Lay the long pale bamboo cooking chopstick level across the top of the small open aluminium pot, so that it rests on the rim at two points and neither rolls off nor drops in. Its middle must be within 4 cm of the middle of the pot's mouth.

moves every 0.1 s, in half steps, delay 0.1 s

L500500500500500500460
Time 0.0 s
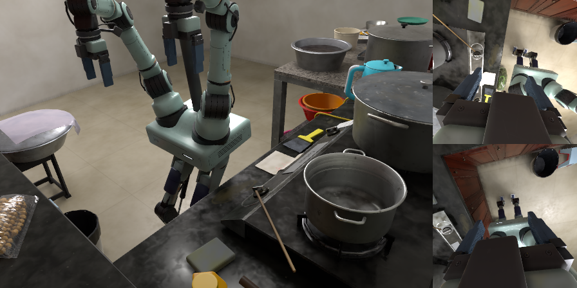C531 R404595502500600500427500569094e408560573 L476576468500600500427500568094e503554528

L509508492499496502460
L523522478496490502463
L543540460493482502500
L558558447490474502500
L569570437487468503500
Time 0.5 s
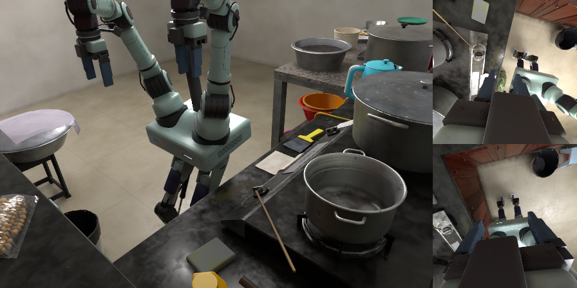C531 R404595502500600500427500569094e408560573 L483583461499600496420501560040e503554529

L575578432487466503500
L577584431487464503500
L577588431487464503500
L575590432486464504500
L574592434485464503500
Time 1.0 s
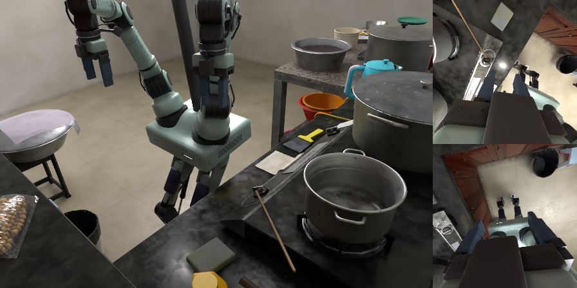C531 R404595502500600500427500569094e408560573 L498600448498599487408503538040e504554529

L572594437485464503500
L569598437486464501500
L568600439486464504500
L564602441486464504500
L561604444486464504500
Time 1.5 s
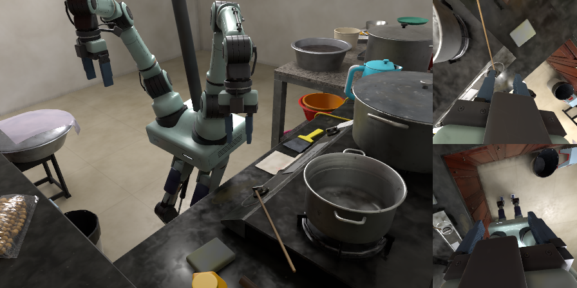C531 R404595502500600500427500569094e408560573 L513621434500597477401503512040e505556522

L558608447486464501500
L556612450486464501500
L551616454485464503500
L542614462487470503500
L531610471492480504500
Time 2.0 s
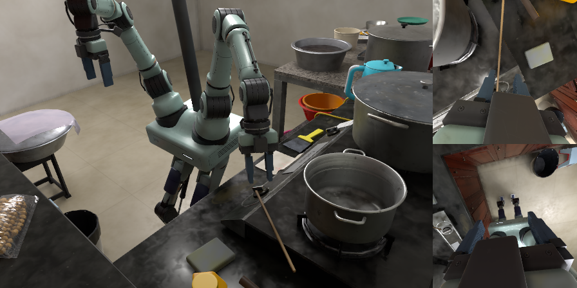C531 R404595502500600500427500569094e408560573 L525646424506595468401501485040e508559509

L519594482496488502500
L512576489
L504550495
L501526498
hold
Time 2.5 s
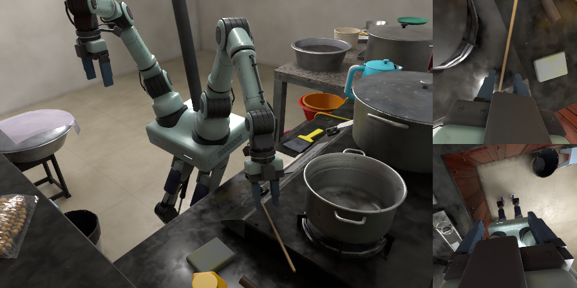C531 R404595502500600500427500569094e408560573 L528661421507594467402500480040e510563501

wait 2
L500502500
L500506500
L503510500
L504512501
L504512501
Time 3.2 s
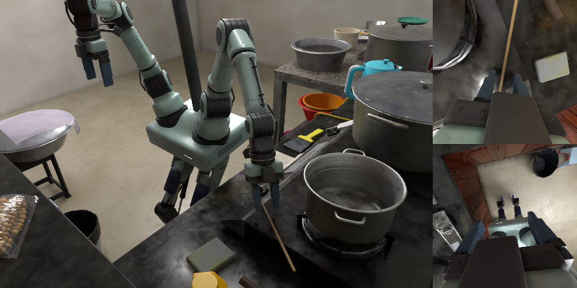C531 R404595502500600500427500569094e408560573 L528663421507594467402500480040e510564500

L504512501
L503514500
L502514501
L500514500
L500512500
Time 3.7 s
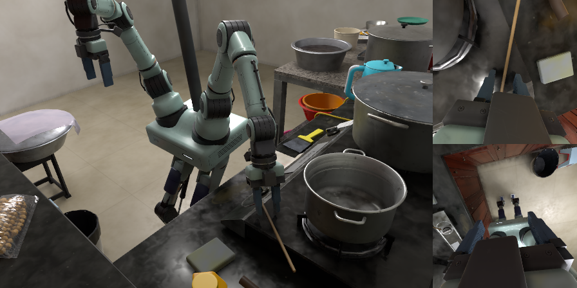C531 R404595502500600500427500569094e408560573 L529665421507594467402500480040e510564499

L500512500
L500512500
L500512500
L500510500
L500508500
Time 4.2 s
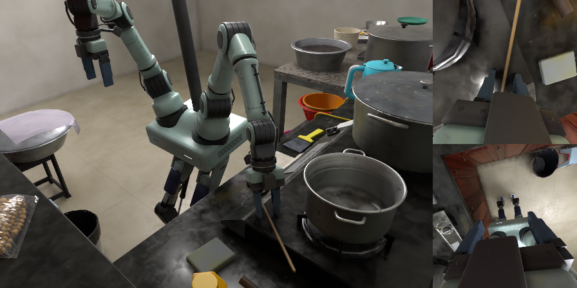C531 R404595502500600500427500569094e408560573 L529668421507594467402500480040e511565497

L500510500
L500500500
hold
hold
hold
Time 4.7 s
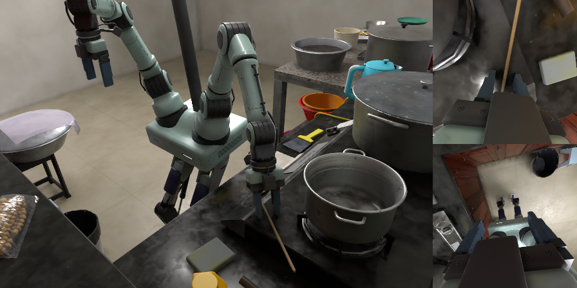C531 R404595502500600500427500569094e408560573 L529668421507594467402500480040e511565497

hold
hold
L500500500500500500460
hold
hold
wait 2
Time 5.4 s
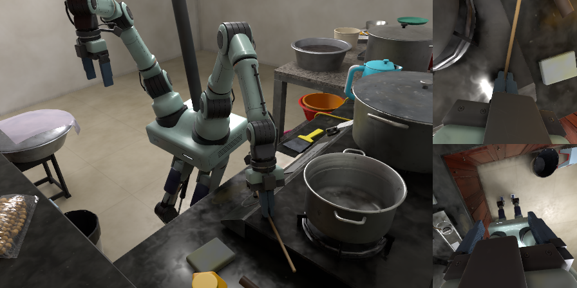C531 R404595502500600500427500569094e408560573 L529668421507594467402500480006e511565497

hold
L500476500
L501452498
L503420500
L504402501
L510386500
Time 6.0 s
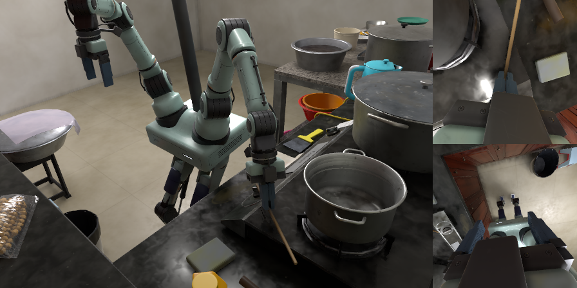C531 R404595502500600500427500569094e408560573 L529657421507594467402500480006e509562503

L514380499
L521378499
L530380498
L547388497500498500500
L565400496500496500500
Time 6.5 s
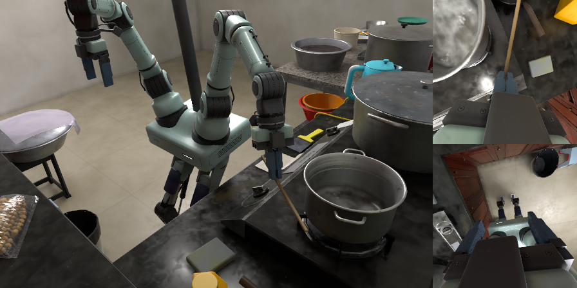C531 R404595502500600500427500569094e408560573 L536628421507594467402500480006e508559510

L586424495
L605450495498496499500
L616480494498496499500
L622502493498494499500
L616518494
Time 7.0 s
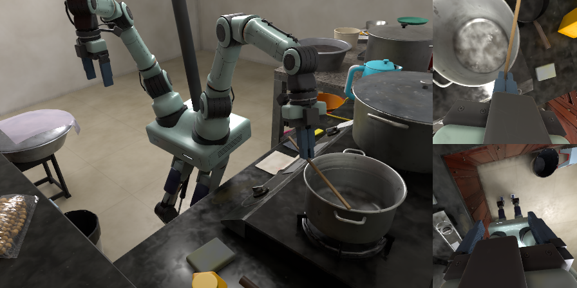C531 R404595502500600500427500569094e408560573 L559621420508594467403500476006e512563503

L606524493501496498500
L583522496501496498500
L562514496
L535508498
hold
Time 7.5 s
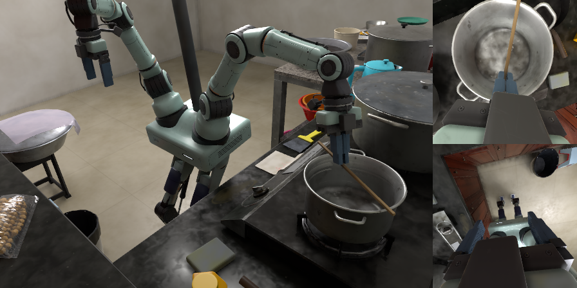C531 R404595502500600500427500569094e408560573 L574624419509594467403501474006e518569494

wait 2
L500500500
hold
L500504500499500502500
L500510500
L500514500
L500514500
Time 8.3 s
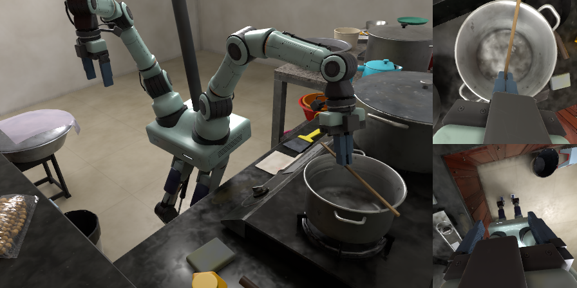C531 R404595502500600500427500569094e408560573 L574626419509594467403500474006e518570494

L500512500
L500510500
L498508499
L498508499
L498512499
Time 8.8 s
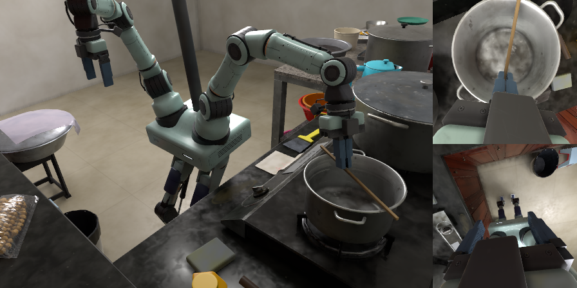C531 R404595502500600500427500569094e408560573 L574627419509594467403500474006e518570494

L500500500
hold
hold
hold
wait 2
L500500500500498500519
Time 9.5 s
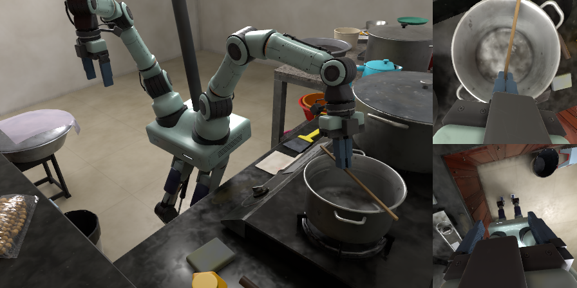C531 R404595502500600500427500569094e408560573 L574627419509594467403500474006e518570494

hold
hold
hold
L500490503500500500540
L497472510500500500540
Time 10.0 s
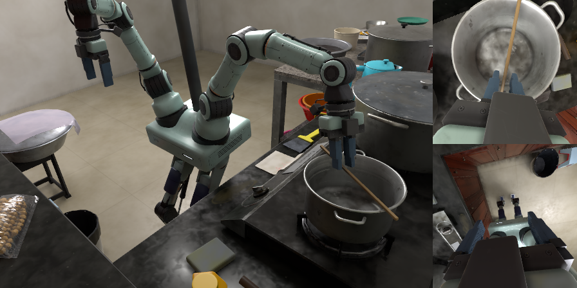C531 R404595502500600500427500569094e408560573 L574627419509594467404500473039e518570494

L494448523500500500516
L489426542
L484416561
L478412578
L476424584
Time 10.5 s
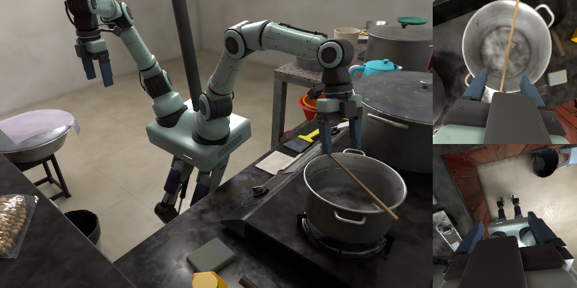C531 R404595502500600500427500569094e408560573 L572614427509594467404500473070e514564502

L477438579
L484460561
L491478536
hold
hold
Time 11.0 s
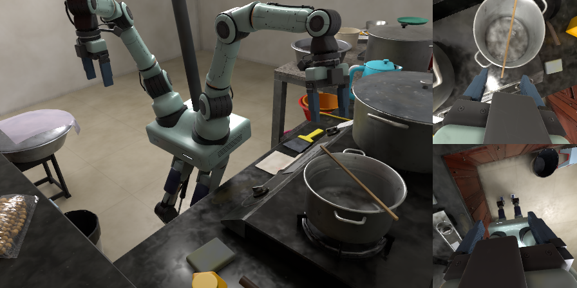C531 R404595502500600500427500569094e408560573 L568604440509594467404500473070e510559512

hold
hold
hold
hold
hold
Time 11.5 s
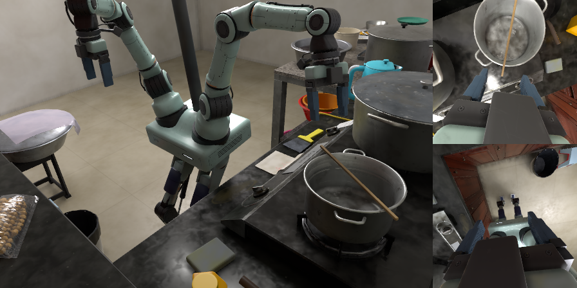C531 R404595502500600500427500569094e408560573 L568603440509594467404500473070e510559512

hold
hold
hold
hold
hold
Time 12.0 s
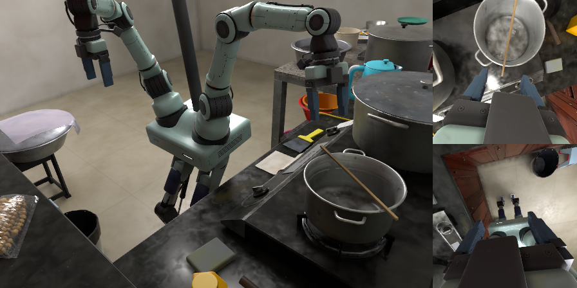C531 R404595502500600500427500569094e408560573 L568604440509594467404500473070e510559512

done
